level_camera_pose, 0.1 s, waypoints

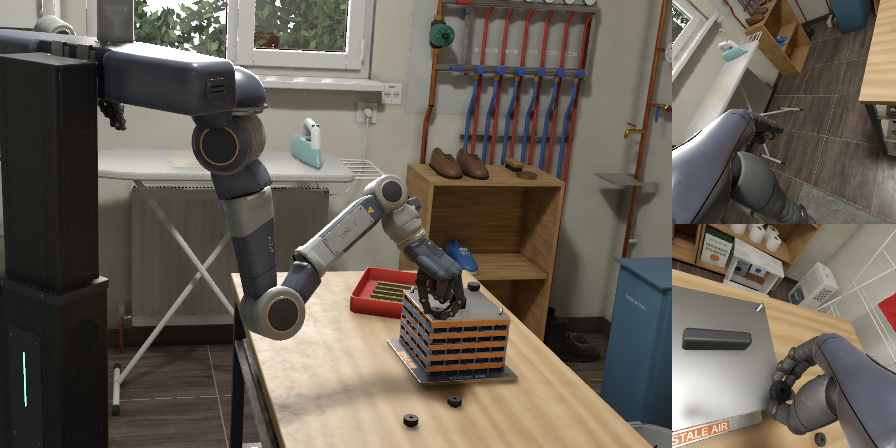R 227 603 1553, 1 100 1, 93 0 -36, 18, tips 15 30 124, 24 62 125, 6 64 126, -10 42 56, -22 42 51. L -500 382 1975, 0 100 0, -54 0 -84, 96, tips 15 12 123, 21 -106 124, 4 -106 125, -13 -107 122, -28 -104 102. Base. Camera 746, 2 28 96, 100 -6 0
R557651638501600501593500464018t500500500i500500500m500500500r500500500l500500500 L375596744500600500446500416096t500500500i500500500m500500500r500500500l500500500 B500500500

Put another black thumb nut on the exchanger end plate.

R557651638500600500586500450023t500497500i500503500m500503500r500499500l501499501
